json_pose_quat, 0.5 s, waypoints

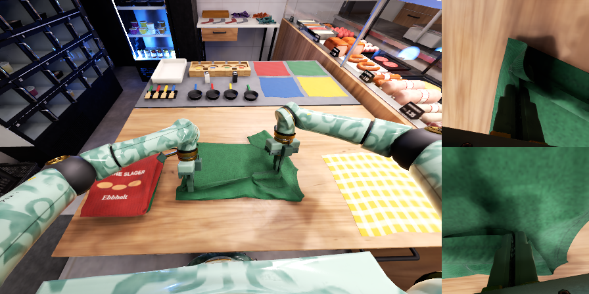R 434 -252 839, -38 2 -92, 9 -99 -6, 3. L 374 89 833, -52 3 -86, 85 -5 -52, 3. Base. Head -4 52. Camera 148 -6 1351, 62 -4 -78, -7 -100 0
{"right": {"position": [0.434, -0.252, 0.839], "rotation": [0.022, -0.979, -0.050, 0.195], "gripper": 0.003}, "left": {"position": [0.374, 0.089, 0.833], "rotation": [0.195, -0.699, -0.663, 0.186], "gripper": 0.003}, "base": [0.000, 0.000, 0.000], "head": [-0.071, 0.901]}

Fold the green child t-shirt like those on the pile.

{"right": {"position": [0.430, -0.252, 0.835], "rotation": [0.023, -0.980, -0.049, 0.194], "gripper": 0.022}, "left": {"rotation": [0.192, -0.700, -0.663, 0.183], "gripper": 0.030}}
